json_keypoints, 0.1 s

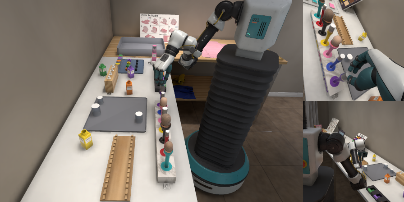R 438 -328 178, 2 0 -100, 97 -26 2, 10, tips 15 36 124, 24 59 124, 6 62 125, -10 41 57, -22 42 51. Base. Camera 1169 5 620, -72 -39 -57, -49 87 3
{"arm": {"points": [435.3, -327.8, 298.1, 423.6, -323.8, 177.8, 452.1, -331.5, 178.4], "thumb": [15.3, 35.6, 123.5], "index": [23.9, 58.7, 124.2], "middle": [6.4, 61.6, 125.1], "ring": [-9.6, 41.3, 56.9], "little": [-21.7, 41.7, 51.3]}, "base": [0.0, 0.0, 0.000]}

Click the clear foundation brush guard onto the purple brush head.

{"arm": {"points": [436.4, -329.3, 291.7, 426.9, -325.8, 171.7, 446.2, -331.0, 171.7], "thumb": [17.2, 52.5, 117.6], "index": [22.5, 53.2, 122.4], "middle": [6.1, 52.0, 121.7], "ring": [-10.6, 42.3, 56.0], "little": [-21.2, 41.5, 51.6]}, "base": [-0.1, -0.1, 0.000]}
